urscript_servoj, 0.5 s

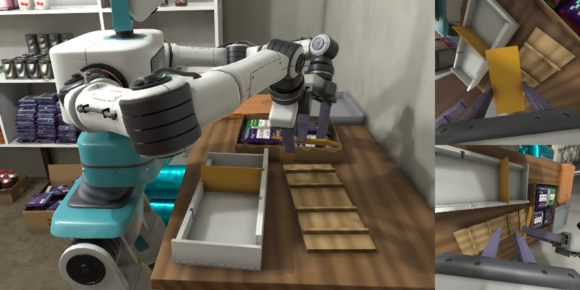R joints 108 57 -98 114 -69 60 -105, 458 -115 214, 19 52 -83, 28 78 56, 34. L joints 83 18 -70 63 103 -90 -1, 534 11 156, -17 -47 -87, 68 58 -45, 79. Torso joints 350. Base. Camera 307 -918 560, -2 91 -40, 100 1 -3
servoj([1.8855, 0.9898, -1.7039, 1.9850, -1.2117, 1.0492, -1.8402]) # right
rq_move(187) # right
servoj([1.4406, 0.3088, -1.2247, 1.1059, 1.7971, -1.5671, -0.0112]) # left
rq_move(97) # left
set_torso([0.350])
set_base([0.000, 0.000, 0.0000])

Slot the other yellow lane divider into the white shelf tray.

servoj([1.8352, 0.8996, -1.6708, 2.0362, -1.2955, 0.8659, -1.6906]) # right
rq_move(195) # right
servoj([1.3151, 0.4088, -1.1395, 1.1852, 1.9886, -1.4693, 0.3629]) # left
rq_move(113) # left
